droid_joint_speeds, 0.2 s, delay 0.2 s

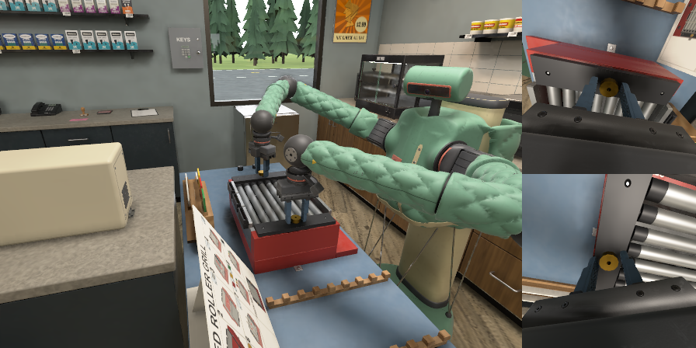R joints 119 38 -112 107 -70 81 37, 737 -125 158, 0 0 -100, -43 90 0, 38. L joints 107 50 -97 108 102 -92 -34, 738 235 159, 0 0 -100, 100 -3 0, 38. Torso joints 487. Base. Camera 1038 898 613, -26 -88 -40, -96 28 0

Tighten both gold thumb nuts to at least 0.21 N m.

[-0.16, 0.04, 0.21, 0.00, -0.11, 0.14, -1.97, 0.66, 0.08, -0.01, -0.10, 0.00, 0.04, 0.05, 2.01, 0.65, 0.001, 0.000, 0.000, 0.00]
